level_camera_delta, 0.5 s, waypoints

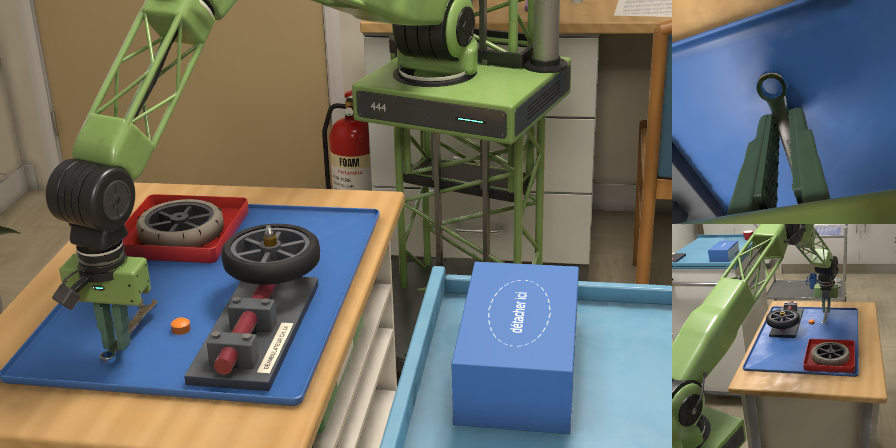R -364 840 1354, 0 100 0, -97 0 24, 12. Base. Camera 1600, -3 44 90, 100 6 0

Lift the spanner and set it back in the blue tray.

R571421511500512500488 B500500500
